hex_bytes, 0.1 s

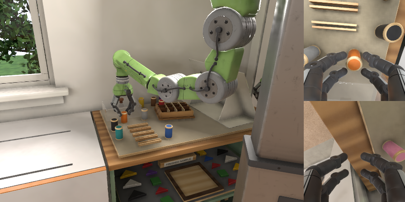R 633 413 1167, -13 96 26, -99 -14 1, 24, tips 18 -20 147, 18 20 147, -18 20 147, -18 -20 147. L -135 422 969, 0 100 -1, -91 -1 -41, 28, tips 19 22 147, 18 -22 146, -18 -22 147, -18 22 147. Base. Camera 494, 0 35 94, 100 -1 0

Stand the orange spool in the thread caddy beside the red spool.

800800800800800800D0680080080080080080080080080080080080080480280B800800800C73800800800800800800800800800800800800800800800
